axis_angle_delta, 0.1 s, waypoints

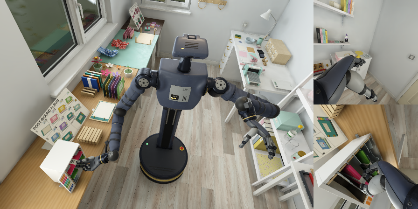R 485 -574 172, 36 -89 28, 4 -29 -96, 20, tips 15 29 125, 23 63 125, 6 64 126, -10 41 61, -22 40 54. L 493 330 596, 78 -23 -58, -41 -89 -20, 96, tips 15 12 123, 21 -106 124, 4 -106 125, -13 -107 122, -28 -104 102. Base. Camera 910 -117 1263, -68 -1 -74, -10 99 8

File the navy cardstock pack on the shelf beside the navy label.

right position: 0.8 10.0 0.1; rotation: 0.69 -0.72 -0.05 0.9; gripper: 2.0; thumb: 0.0 0.0 0.0; index: 0.1 0.1 0.0; middle: 0.0 0.0 0.0; ring: 0.0 -0.2 0.5; little: 0.0 -0.1 0.5
left position: 0.0 0.0 0.0
base: 0.0 0.0 0.0
